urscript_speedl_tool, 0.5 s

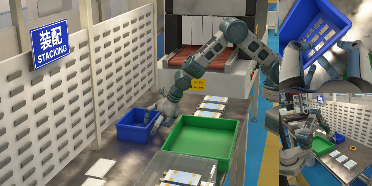R 56 759 1620, -41 90 16, 84 44 -33, 21, tips 0 -56 157, 60 0 158, 0 -16 129, -60 0 158. Camera 798, -1 34 94, 100 3 0

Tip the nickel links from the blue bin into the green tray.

speedl(in_tool([0.000, 0.000, 0.002, 0.00, 0.00, 0.00]), a=5)
rq_move(245)
set_thumb([0.000, 0.030, 0.008])
set_index([0.000, 0.000, 0.000])
set_middle([0.000, 0.000, 0.000])
set_ring([0.000, 0.000, 0.000])
